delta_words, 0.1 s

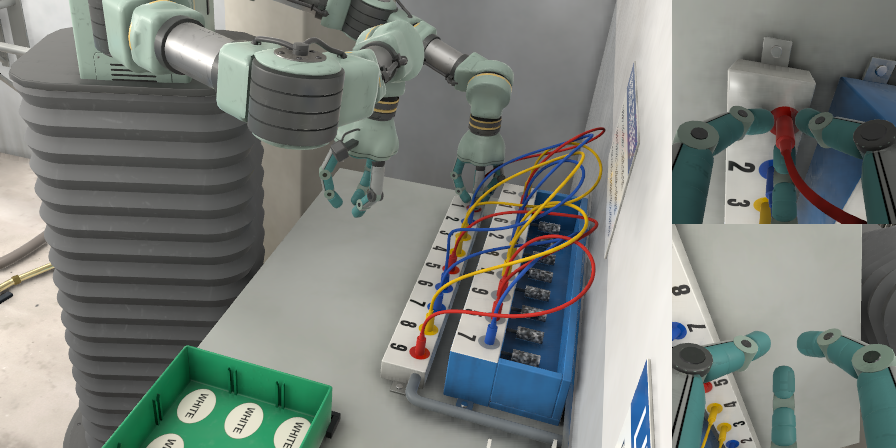R 44 528 938, -17 99 0, -50 -9 86, 24, tips 0 -20 147, 17 10 147, -17 10 147. L 305 675 1226, 3 100 -1, 94 -2 35, 20, tips 0 19 146, 15 -9 146, -15 -8 146. Base. Camera 730, 2 52 85, 100 -4 0

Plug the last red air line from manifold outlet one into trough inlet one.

R right 0i500500500m500500500 L up 1 near 1 tipaway 0 open 8t500503501i503498501m496496501 B500500500
